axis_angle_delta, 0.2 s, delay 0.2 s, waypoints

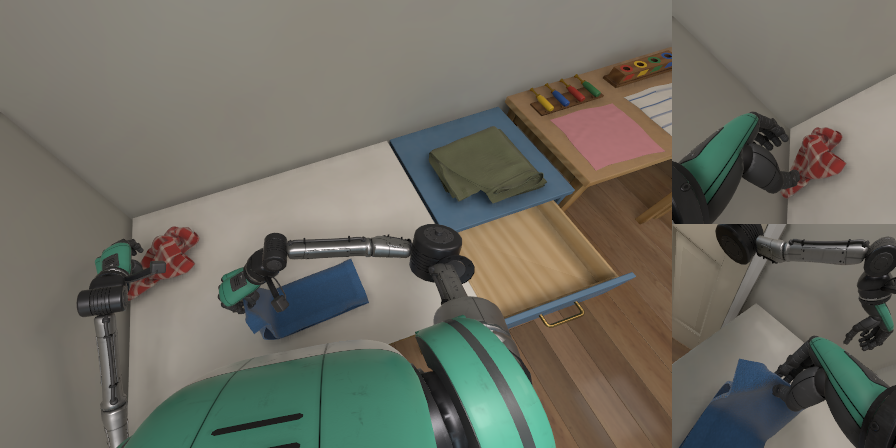R 358 144 957, -1 16 -99, -5 99 16, 6, tips 14 30 124, 22 50 126, 2 51 127, -13 49 122, -28 49 109. L 536 354 1024, 33 8 -94, -92 -19 -34, 47, tips 15 -16 125, 21 -77 125, 4 -78 125, -13 -78 122, -28 -80 109. Base. Camera 50 -70 1714, 51 -9 -86, -31 -95 -9

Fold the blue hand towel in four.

right position: 0.0 -6.3 2.0; rotation: 0.47 0.88 0.02 0.5; gripper: 0.0; thumb: 0.6 4.3 -2.1; index: -0.4 -2.5 -1.3; middle: 0.3 -1.5 -0.9; ring: 0.1 -0.1 -0.1; little: 0.0 0.0 0.0
left position: 0.0 0.0 0.0; gripper: 4.7; thumb: 0.0 0.1 0.0; index: 0.0 0.0 0.0; middle: 0.0 0.0 0.0; ring: -0.1 0.1 0.1; little: 0.0 0.0 0.0
base: 0.0 0.0 0.0
